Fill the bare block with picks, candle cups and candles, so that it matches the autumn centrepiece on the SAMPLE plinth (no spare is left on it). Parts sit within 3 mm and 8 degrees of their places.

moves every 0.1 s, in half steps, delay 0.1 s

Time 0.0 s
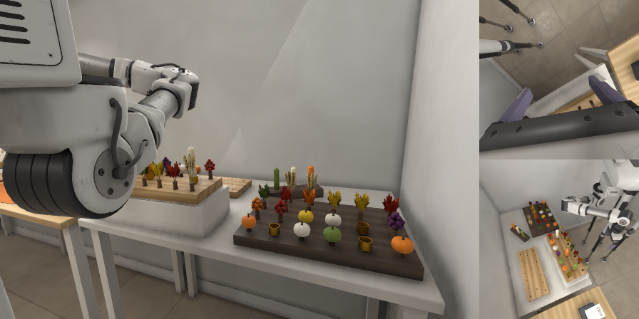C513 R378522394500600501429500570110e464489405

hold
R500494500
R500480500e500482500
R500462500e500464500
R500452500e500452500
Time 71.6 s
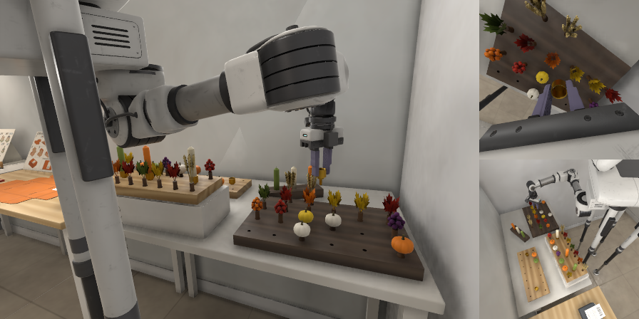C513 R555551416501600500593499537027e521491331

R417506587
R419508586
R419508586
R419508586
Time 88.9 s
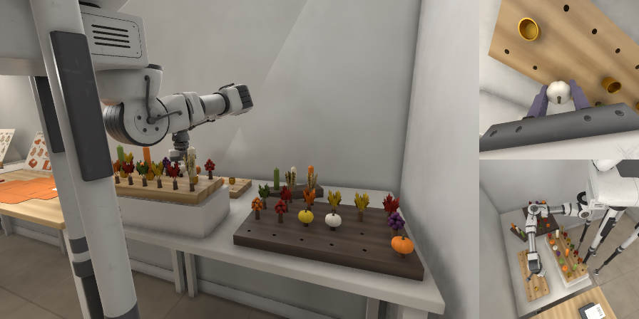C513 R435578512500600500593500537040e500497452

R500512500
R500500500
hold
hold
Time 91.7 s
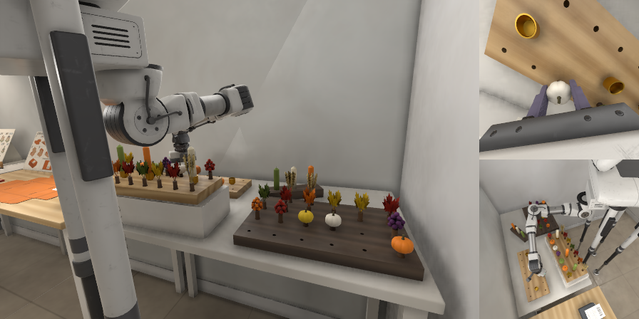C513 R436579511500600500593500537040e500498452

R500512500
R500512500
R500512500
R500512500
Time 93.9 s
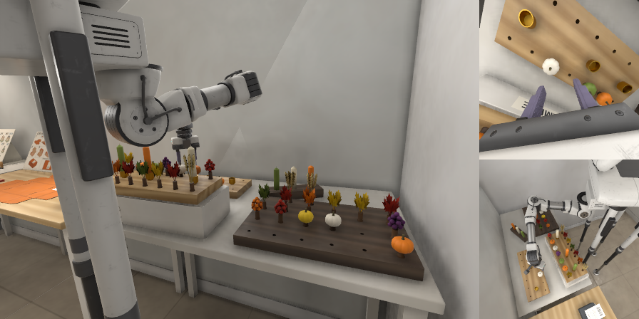C513 R443562504500600501593499537054e506488445

R584474420
R585484418
R588492418500500500500
R588496418
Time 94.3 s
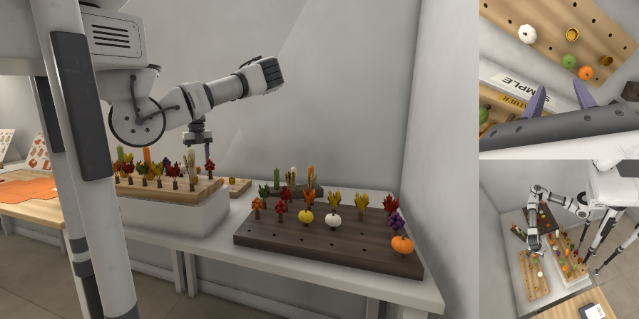C513 R460557488500600500593499537054e520482426

R588498418
R587498417
R587498417
R588498418500500500500
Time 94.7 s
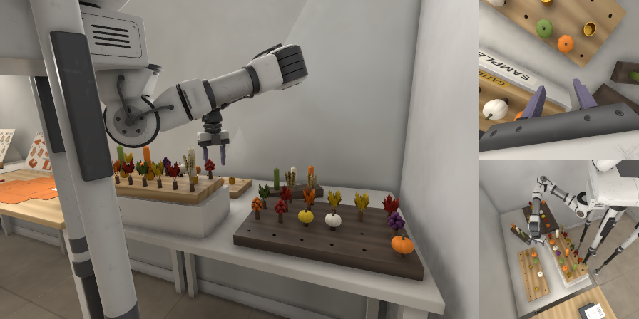C513 R478556471500600500593499537054e530480403

R588498418
R588498418
R587498417
R588498418e489512374
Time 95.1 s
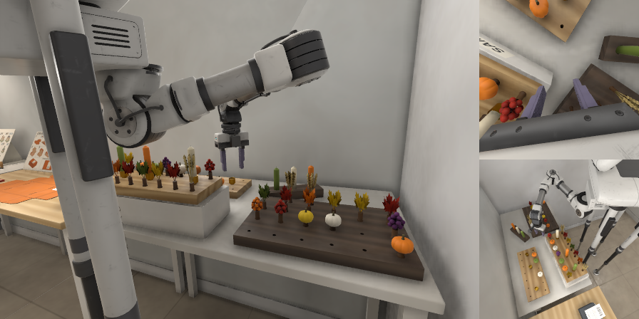C513 R494556456500600501593500537054e533480376

R588500418
R588500418
R587498417
R587498417
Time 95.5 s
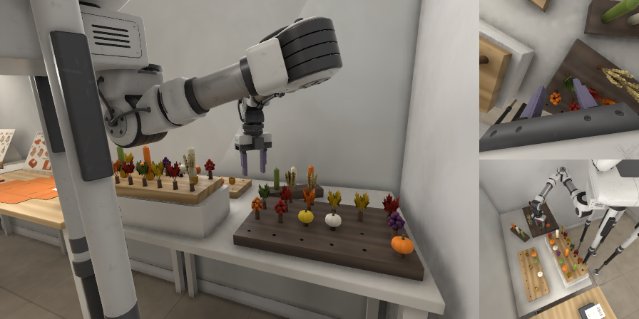C513 R511556440500600500593500537054e529482352

R588498418
R588500418
R588500418
R587500417
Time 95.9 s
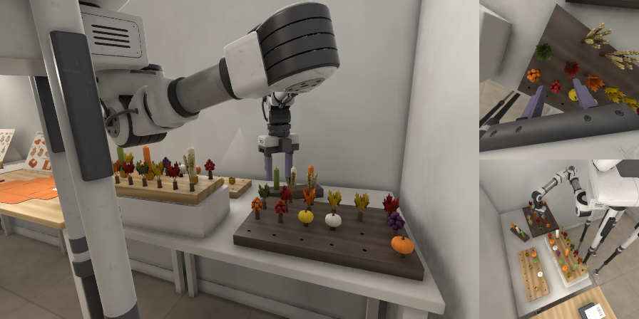C513 R531556421500600500593500537054e521484333

R587498417
R587498417
R588500418
R588500418
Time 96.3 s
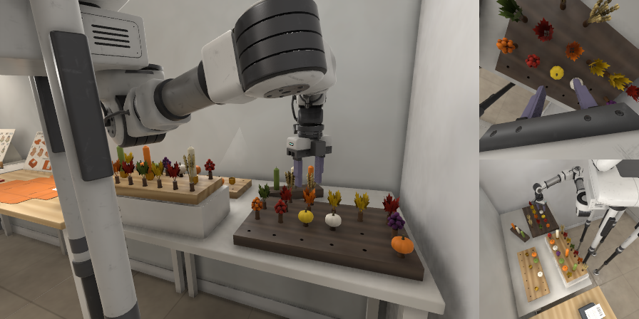C513 R549555404500600500593500537054e514486322

R587500417
R587500417
R587502417
R587506417
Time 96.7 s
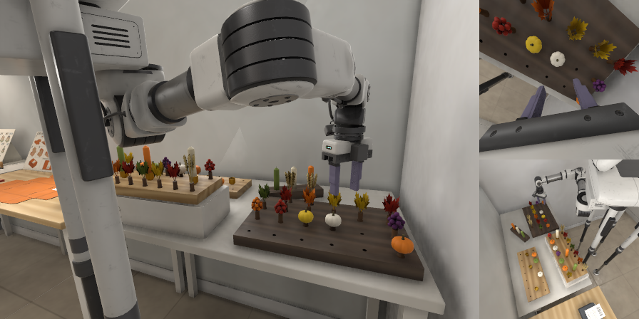C513 R566555387499600500593500537054e510488317

R587510417
R581518423
R567528437
R549538456
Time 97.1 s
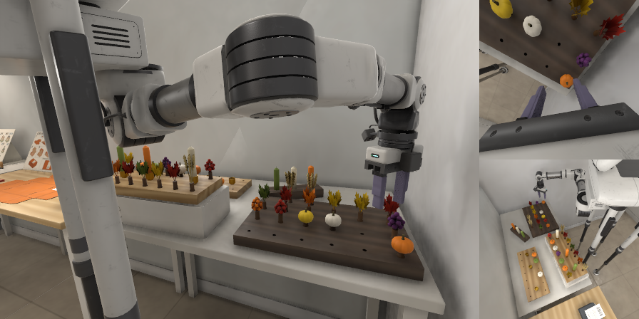C513 R583557371500600501593500537054e510492317

R525538480
R508532494
R500522500
R500512500
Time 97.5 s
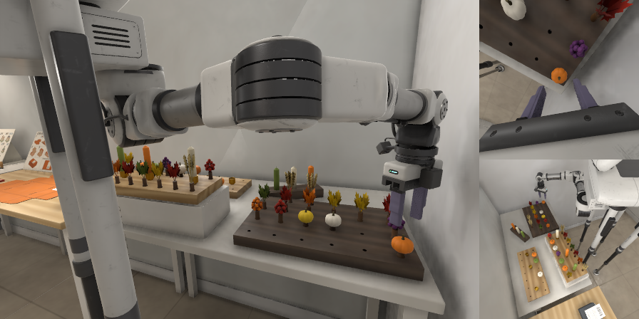C513 R588564367500600500593500537054e512496318

hold
hold
R499500501
hold
hold
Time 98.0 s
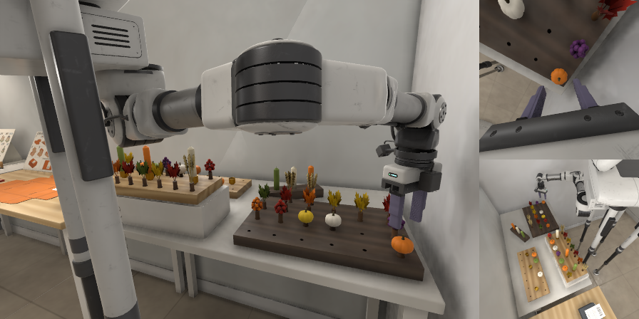C513 R588565367500600500593500537054e512497318

R500510500
R500526500
R500546500
R500558500
